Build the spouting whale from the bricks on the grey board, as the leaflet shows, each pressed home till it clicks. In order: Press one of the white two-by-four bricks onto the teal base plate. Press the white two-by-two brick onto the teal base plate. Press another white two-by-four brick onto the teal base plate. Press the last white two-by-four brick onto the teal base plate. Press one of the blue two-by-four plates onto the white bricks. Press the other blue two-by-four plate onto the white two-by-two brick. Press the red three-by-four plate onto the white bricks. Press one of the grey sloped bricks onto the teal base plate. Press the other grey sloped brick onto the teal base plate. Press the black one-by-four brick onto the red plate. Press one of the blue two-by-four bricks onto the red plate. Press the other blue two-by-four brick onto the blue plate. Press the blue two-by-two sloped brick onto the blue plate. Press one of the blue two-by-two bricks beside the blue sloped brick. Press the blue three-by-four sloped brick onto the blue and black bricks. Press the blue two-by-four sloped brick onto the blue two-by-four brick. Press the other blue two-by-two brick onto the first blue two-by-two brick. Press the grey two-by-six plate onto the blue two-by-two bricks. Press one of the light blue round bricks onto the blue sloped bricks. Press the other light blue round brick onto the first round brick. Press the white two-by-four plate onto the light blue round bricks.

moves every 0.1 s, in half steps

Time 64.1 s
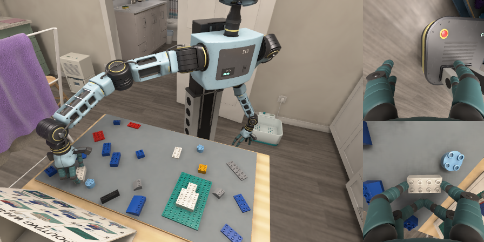C538 R403659367500600500521500402056t518466630i519538631m481506624r481495624e444585429 L620756510484598492412483457112t519566631i519434631m481434631r481566631e594637532

R529438492500496500500
R556430481500490500500e493502529
R592442465500482500500e494502517
R621464453500474500500e498500504
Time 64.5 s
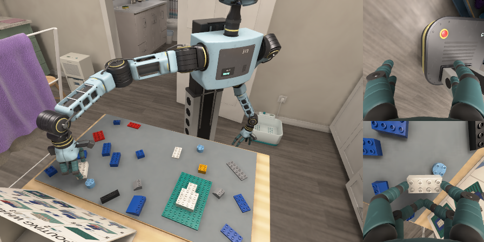C538 R411648364500600500525500403056t518466630i519538631m481506624r481495624e443584433 L620756510484598492412483457112t519566631i519434631m481434631r481566631e594636532

R642484445500466500500e503494492
R650492444500460500500e507492475
R652496443500454498500e511488460
R652496443500452498500e518486446
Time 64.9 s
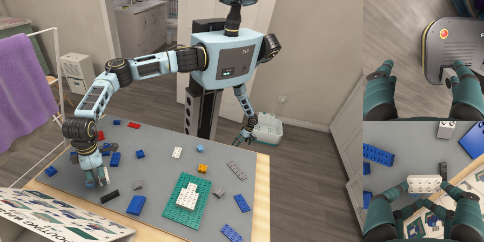C538 R435646354499600500546500411056t518466630i519538631m481506624r481495624e444583430 L620756510484598492412483457112t519566631i519434631m481434631r481566631e594636532

R652496443500450498500
R652496443500448498500
R652496443500448498500
R652496443502450498500
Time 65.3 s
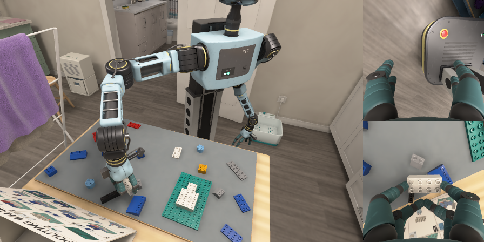C538 R460646344499600500570501429056t518466630i519538631m481506624r481495624e448579419 L620756510484598493412483457112t519566631i519434631m481434631r481566631e595636532

R652496443500452498500
R650498444500454498500
R647498446500458498500
R641500449500464498500
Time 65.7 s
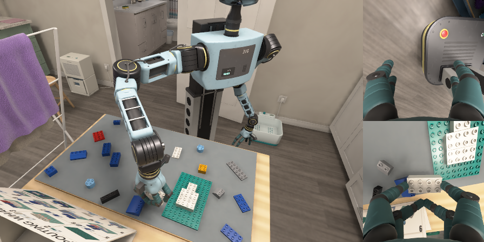C538 R486646334499600500587501450056t518466630i519538631m481506624r481495624e459574404 L620756510484598493412483457112t519566631i519434631m481434631r481566631e594636532

R624512455500472498500
R602526464498480498500e576494445
R568542478498488498500
R537550490
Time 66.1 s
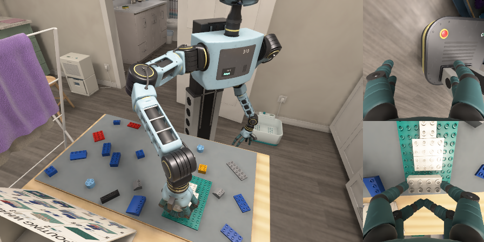C538 R504650327499600500593501463056t518466630i519538631m481506624r481495624e473573394 L620756510484598493412483457112t519566631i519434631m481434631r481566631e594636532

R514544498
R504530500
R502516502
R502508502
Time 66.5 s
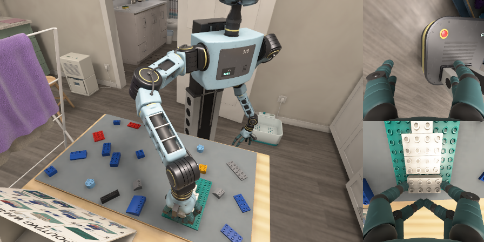C538 R506656327500600500593500463056t518466630i519538631m481506624r481495624e475575392 L620756510484598493412483457112t519566631i519434631m481434631r481566631e594636532

hold
hold
hold
R499500506500498500500
R499502508
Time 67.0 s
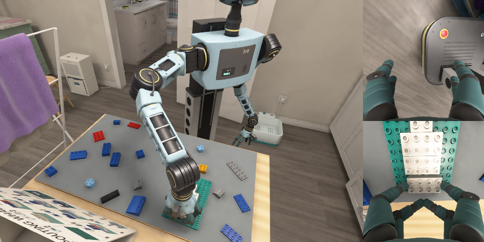C538 R506657327500600500593500464056t518466630i519538631m481506624r481495624e475575392 L620756510484598493412483457112t519566631i519434631m481434631r481566631e594636532

R499502510
R501502508
R501502506
R500504504
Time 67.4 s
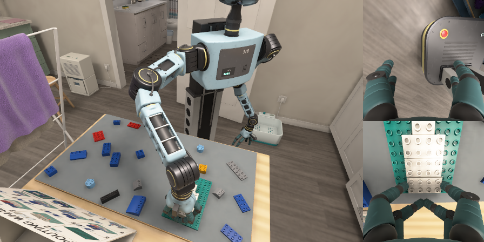C538 R506657328500600500593500464056t518466630i519538631m481506624r481495624e475576392 L620756510484598493412483457112t519566631i519434631m481434631r481566631e594636532

R500506504
R502508502
R502514502
R500520502
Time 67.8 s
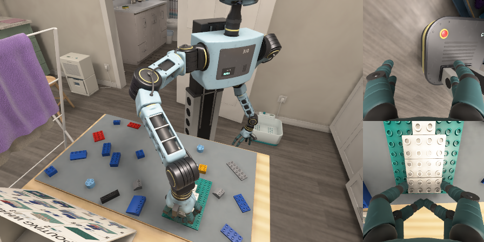C538 R506658328500600500593500464056t518466630i519538631m481506624r481495624e475576392 L620756510484598492412483457112t519566631i519434631m481434631r481566631e595636532

R500526502
R500530502
R500528502
R500528502
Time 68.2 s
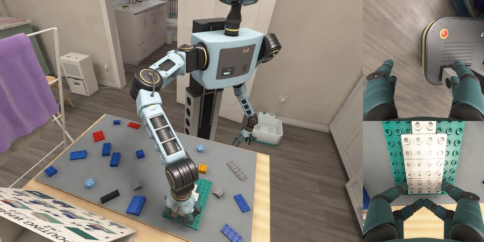C538 R506659328501600500593499464056t518466630i519538631m481506624r481495624e476577392 L620756510484598492412482457112t519566631i519434631m481434631r481566631e595636532

hold
R502528502
hold
hold
R500514502t500519497i500471494m500491496r500508496
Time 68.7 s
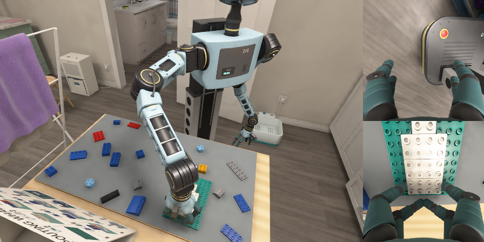C538 R506659328501600500593499464056t518466630i519538631m481506624r481495624e476577392 L620756510484598492412482457112t519566631i519434631m481434631r481566631e595636532

R500504502t500501500i500501500m500501500r500501500
R502502502t500498500i500502500m500502500r500498500
R502500502t500496500i500503500m500504500r500496500
Rt500490500i500509500m500517503r500482503
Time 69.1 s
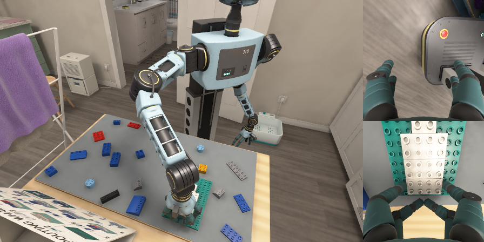C538 R506659328500600501593500464062t518463630i519541631m481508624r481493624e475577392 L620756510484598493412483457112t519566631i519434631m481434631r481566631e594636532

Rt500487500i500513500m500528506r500471506
R500498502t501493501i500506501m500527506r500472506
R500496502t501502501i500498500m500520503r500480503
R500482502i500492500m500511501r500489501
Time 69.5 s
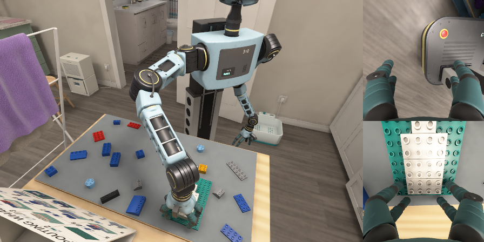C538 R506659328500600500593500464077t519455631i519548631m481538631r481462631e475576392 L620756510484598493412483457112t519566631i519434631m481434631r481566631e594636532

R504462503500496500500m500506500r500494500
R527440509500482500500
R554428516500460500500t500506500i500494500m500495500r500505500
R581440524500430500500t500512500i500488500
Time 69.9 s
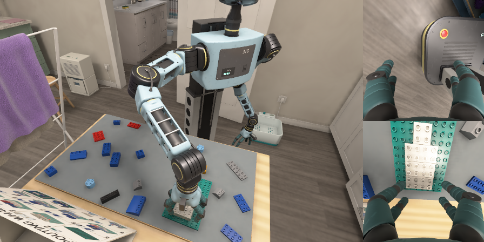C538 R511649329500600500598500478065t519460631i519541631m481539631r481461631e474574393 L620756510484598493412483457112t519566631i519434631m481434631r481566631e594636532

R600462530500404502500
R604480530500388502500t500505500i500495500m500495500r500505500e536486484
R600490528500382500500t500502500i500496500m500495500r500505500e542488481
R596492527500380500500t500503500i500495500
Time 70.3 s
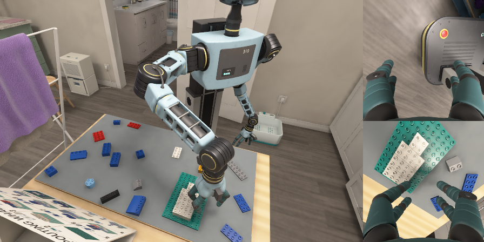C538 R528646334500600500591501542048t519468631i519533631m481533631r481467631e479571390 L621756510484598493412483457112t519566631i519434631m481434631r481566631e594636532

R592492527500380500500t500510498i500486498m500487498r500513498
R590492527500378500500t500503500i500496500m500496500r500504500
R590494527502380500500t500497500i500503500m500501500r500499500
R592494527502384500500r500495501
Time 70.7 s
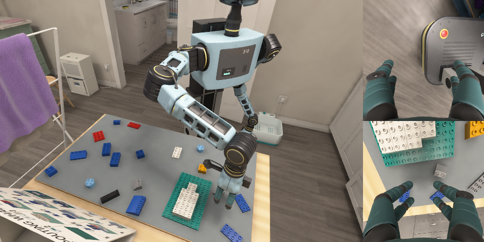C538 R542645337500600500548501588038t519472631i519527631m481528630r481472630e487571387 L620756510484598493412483457112t519566631i519434631m481434631r481566631e594636532

R592496527500390500500m500503501
R590498527500402498500
R584506526500416498500
R569516522500438498500
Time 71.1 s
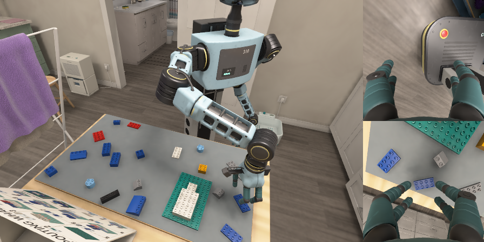C538 R559645342500600500483500599046t519469631i519531631m481531631r481469631e497572385 L620756510484598493412483457112t519566631i519434631m481434631r481566631e594636532

R554526516500458498500
R533528510500476500500
R515524506
R504516503
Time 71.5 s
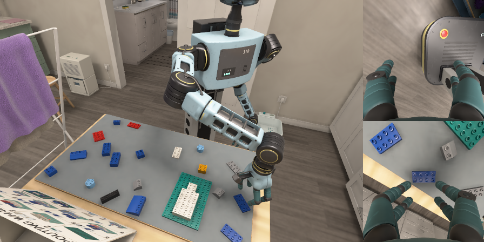C538 R565650344500600500469499595046t519469631i519531631m481531631r481469631e503574384 L621756510484598493412483457112t519566631i519434631m481434631r481566631e594636532

R500508502
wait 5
R498498502
hold
hold
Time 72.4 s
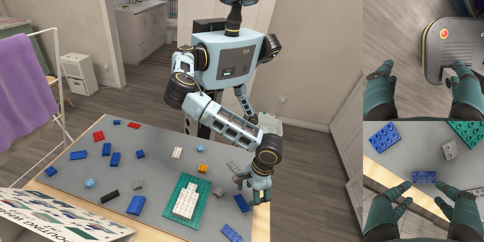C538 R565651344500600500469500595046t519469631i519531631m481531631r481469631e503575384 L621756510484598493412483457112t519566631i519434631m481434631r481566631e594636532

hold
R500516504e502500502
R501532506
R501542506
R500540504
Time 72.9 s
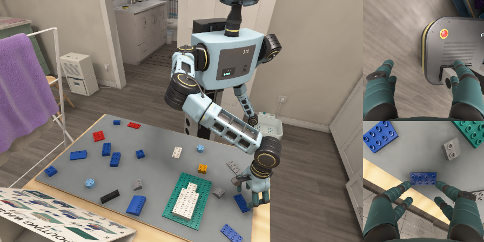C538 R565655344500600500469500595046t519469631i519531631m481531631r481469631e504576384 L621756510484598493412483457112t519566631i519434631m481434631r481566631e594636532

R500532502
R500522500498500498500
R498514502
Rt500506500i500495500m500495500r500505500
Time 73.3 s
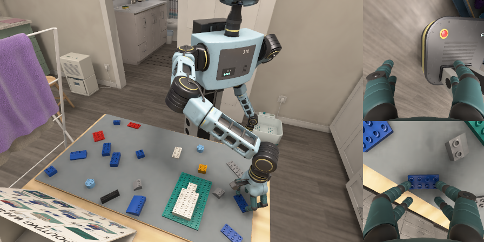C538 R565659344500600500469500595046t519469631i519531631m481531631r481469631e505578384 L620756510484598493412483457112t519566631i519434631m481434631r481566631e594636532

Rt500510500i500490500
Rt500505500i500495500m500495500r500505500
Rt500505500i500495500m500494500r500505500
Rt500499500i500495500m500494500r500505500
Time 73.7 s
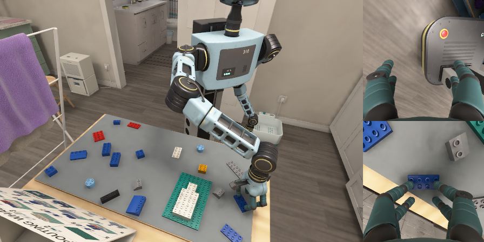C538 R565660344500600499469501595036t519474631i519526631m481525631r481474631e505578384 L621756510484598492412483457112t519566631i519434631m481434631r481566631e594636532

Rt500501500i500499500m500498500r500501500
Rt500505498i500494498m500495498r500505498
Rt500507499i500492498m500494498r500507498
Rr500506498
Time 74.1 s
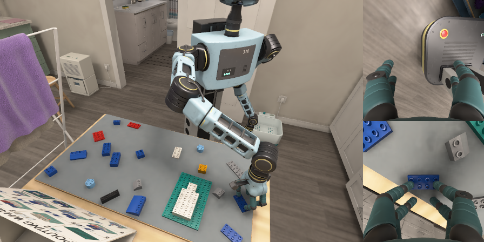C538 R565660344500600500469501595035t519475631i519526631m481520630r481480630e505578384 L621756510484598492412483457112t519566631i519434631m481434631r481566631e594636532

Rt500506499
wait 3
R498498502
R498494502
R498486502
R498474502500498500500t500504499i500494499m500502500r500497501
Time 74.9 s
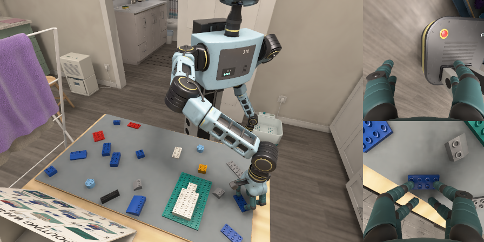C538 R565660344500600499469501595035t519475631i519526631m481517629r481483629e504578384 L621756510484598493412483457112t519566631i519434631m481434631r481566631e594636532

R486462502500494500500t500503499i500495499m500503500
R470454504500490500500
R442450505500478500500
R418454508502466500500
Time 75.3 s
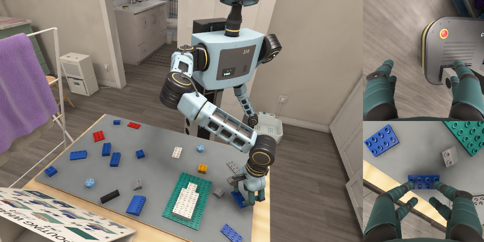C538 R560652344500600499463501593035t519475631i519526631m481519630r481480630e499574384 L621756510484598492412482457112t519566631i519434631m481434631r481566631e594636532

R392460509502448500500
R376466511502434500500t500504499i500493498m500499500r500501500
R366472510500424502500t500505499i500492498m500498500
R366474510500420502500i500491498m500497500r500502500
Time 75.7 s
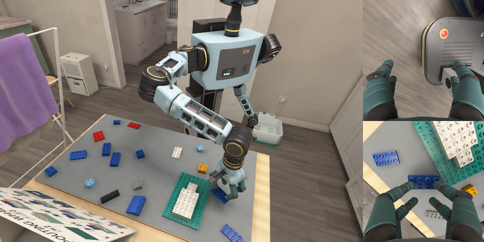C538 R541646345501600499434501575035t519475631i519526631m481519629r481481630e480572390 L620756510484598492412483457112t519566631i519434631m481434631r481566631e594636532

R372480511502426502500
R382484510502436502500
R402498510502452502500e441504543
R424510507500468502500
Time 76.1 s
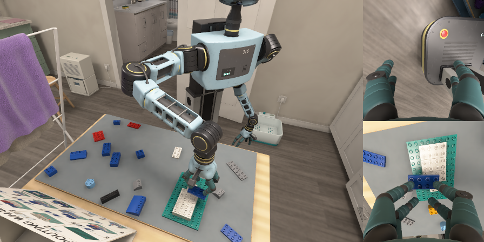C538 R522643347501600500411501546035t519475631i519526631m481517629r481482630e465573399 L620756510484598492412483457112t519566631i519434631m481434631r481566631e594636532

R452528506500482502500
R474538503
R488536503500496502500t500504499i500494499m500502500r500498500
R496528502t500503499i500495499m500503500r500497500
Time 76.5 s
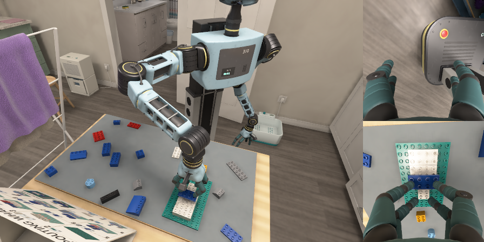C538 R514648347500600500407500536035t519475631i519526631m481517629r481482630e463574401 L620756510484598493412483457112t519566631i519434631m481434631r481566631e595636532

R500516502
hold
R502502502
hold
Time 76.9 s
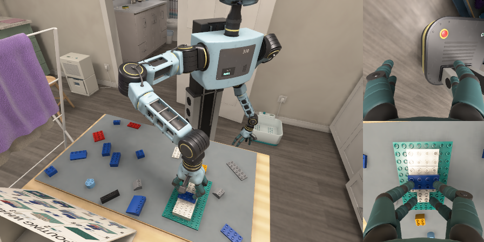C538 R513651347500600500406500535035t519475631i519526631m481519630r481479630e463575400 L620756510484598493412483457112t519566631i519434631m481434631r481566631e595636532

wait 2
R500500502
hold
R502502502
hold
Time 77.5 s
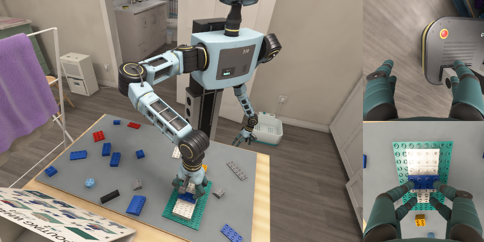C538 R514652347500600500406500535035t519475631i519526631m481519630r481479630e463575400 L620756510484598493412483457112t519566631i519434631m481434631r481566631e595636532

R502502502
R500502502
R500504502
R500506502
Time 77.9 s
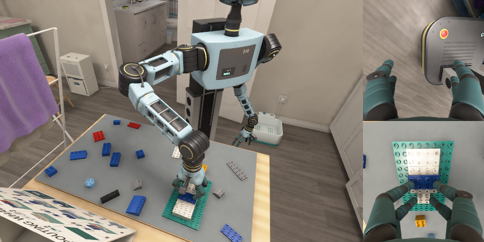C538 R514652347500600500406500535035t519475631i519526631m481519630r481479630e463575400 L620756510484598493412483457112t519566631i519434631m481434631r481566631e595636532

R500512502
R500518502
R500524502
R500528502t500504500i500493499m500499500r500502500
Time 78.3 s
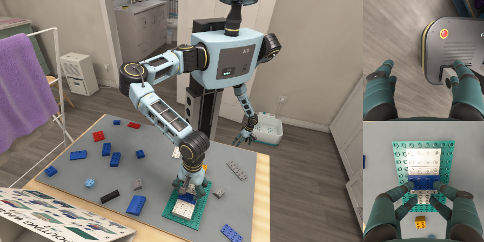C538 R514653347500600499406500535035t519475630i519526631m481519630r481479630e464575400 L620756510484598492412482457112t519566631i519434631m481434631r481566631e595636532

R500530502t500504500i500492499m500498500
R500526502t500505500i500491499m500497500r500503500
R498526502
hold
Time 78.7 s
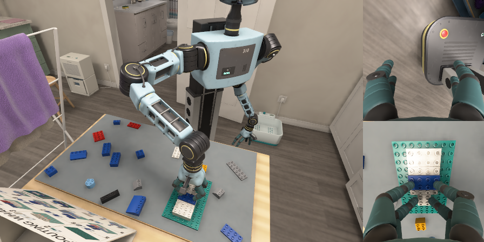C538 R514654347499600498406500535035t519475630i519527630m481517629r481482630e464576400 L620756510484598492412482457112t519566631i519434631m481434631r481566631e595636532

hold
R498514502t500504500i500492499m500501500r500499500
R498504502t500499500i500497500m500507501r500494501
R498502502t500494501i500503501m500513502r500488502
Rt500493501i500506501m500514501r500487501
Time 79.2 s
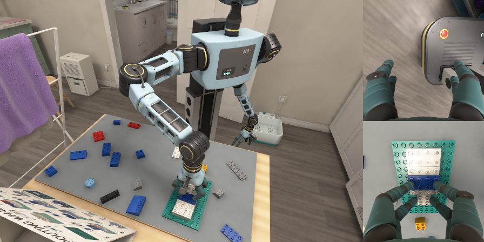C538 R514654347500600499406500535036t519474630i519526630m481522630r481477631e463576400 L620756510484598492412483457112t519566631i519434631m481434631r481566631e595636532

R500502502t500492501i500507501
R500498502t500493500i500508501
R502482502i500506501m500502500
R502462502t500498500
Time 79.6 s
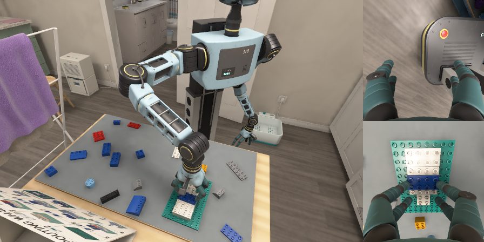C538 R514653347500600500406500535051t519466631i519533631m481532631r481468631e463576400 L620756510484598493412483457112t519566631i519434631m481434631r481566631e594636532

R502456502t500501500i500499500
R500464502t500502500
R500480502t500502500
hold
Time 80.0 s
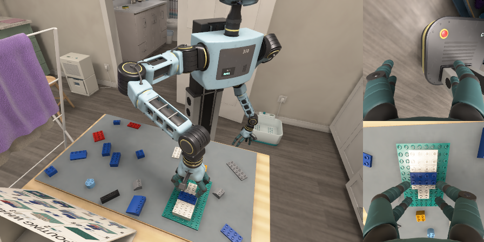C538 R514647347500600500407500535050t519467631i519533631m481532631r481468631e462575401 L620756510484598492412483457112t519566631i519434631m481434631r481566631e594636532

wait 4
R502498504
hold
hold
hold
B502503500
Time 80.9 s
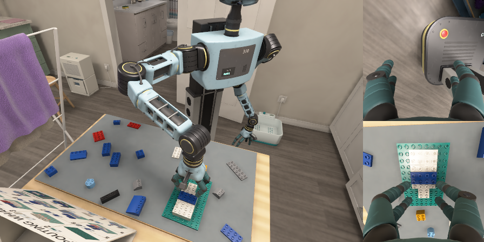C538 R514647347500600500406500535049t519468631i519532631m481532631r481468631e462575401 L620756510484598493412483457112t519566631i519434631m481434631r481566631e594636532

B509513499
R504498502 B518526499
B526537498
B529542498
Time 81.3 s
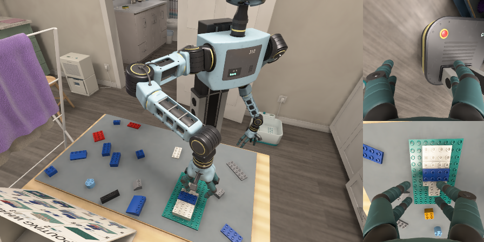C538 R524647346500600500407500536049t519468631i519532631m481532631r481468631e474574399 L632756508485599492411483457112t519566631i519434631m481434631r481566631e607636530

B529542498
B524535499
R492500503500502498500 B516523499
R490500503
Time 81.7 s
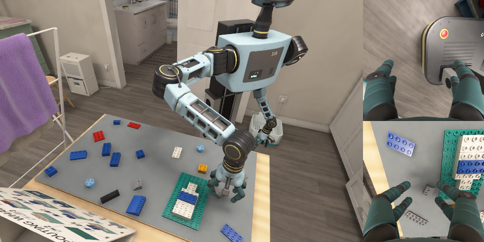C538 R544647343499600500407499536049t519468631i519532631m481532631r481468631e491575397 L651757505484598493411482457112t519566631i519434631m481434631r481566631e624636527

hold
hold
hold
hold
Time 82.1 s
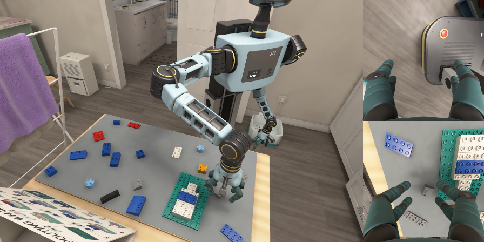C538 R541647343501600500407501537049t519468631i519532631m481532631r481468631e491575397 L650756505485599493411483457112t519566631i519434631m481434631r481566631e624636527

hold
hold
hold
hold
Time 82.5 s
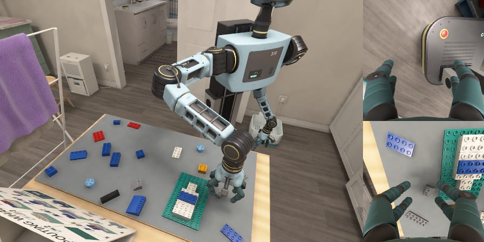C538 R542647343500600500407500537049t519468631i519532631m481532631r481468631e491575397 L650756505484598493411483457112t519566631i519434631m481434631r481566631e624636527

hold
hold
R506496487500504500500t500501500i500498500m500499500r500502500
R512494470500512500500t500505499i500493499m500493499r500507499
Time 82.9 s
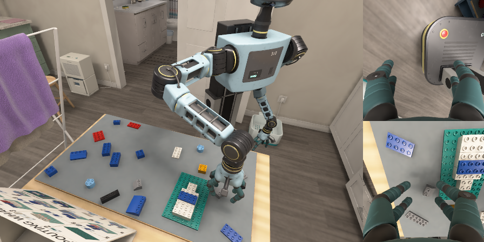C538 R542647342500600500407500537048t519468631i519532631m481532631r481468631e492575397 L650756505484598493411483457112t519566631i519434631m481434631r481566631e624636527

R523490441500528500500t500501500i500499500m500499500r500501500
R530486418498544500500
R534488407498550502500
R531496411498548502500
